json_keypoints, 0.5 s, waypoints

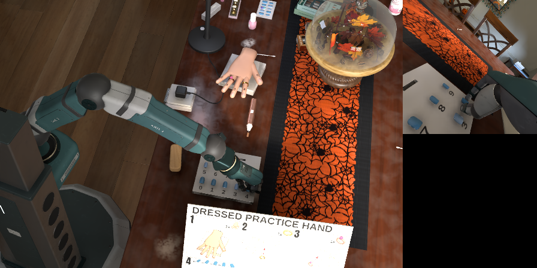R 180 -664 29, 1 -1 -100, 14 -99 1, 2, tips 15 34 124, 16 60 125, 7 44 73. Base. Camera -745 -847 1615, 54 20 -81, 38 -93 2
{"arm": {"points": [178.2, -662.4, 148.9, 178.0, -652.7, 28.8, 181.2, -675.0, 29.1], "thumb": [14.8, 34.4, 124.3], "index": [15.6, 59.8, 125.2], "middle": [6.6, 43.9, 73.3]}, "base": [0.0, 0.0, 0.000]}

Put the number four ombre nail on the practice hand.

{"arm": {"points": [177.9, -662.3, 154.1, 177.7, -653.6, 33.9, 180.7, -674.2, 34.2], "thumb": [14.9, 36.2, 123.8], "index": [15.4, 59.0, 125.1], "middle": [6.6, 43.8, 73.1]}, "base": [0.1, 0.0, -0.001]}
